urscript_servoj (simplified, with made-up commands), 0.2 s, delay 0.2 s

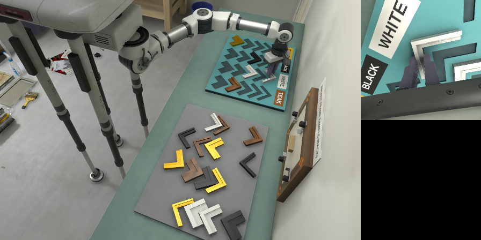R joints -65 95 92 65 85 91 44, 784 343 34, 0 0 -100, -70 -71 0, 13. Torso joints 601. Base. Camera 721 -730 896, -22 58 -79, 93 36 0
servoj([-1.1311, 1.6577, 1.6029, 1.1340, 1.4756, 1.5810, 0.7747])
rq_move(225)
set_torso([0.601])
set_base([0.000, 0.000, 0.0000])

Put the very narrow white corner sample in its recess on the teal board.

servoj([-1.1312, 1.6505, 1.6076, 1.1353, 1.4799, 1.5731, 0.7738])
rq_move(190)
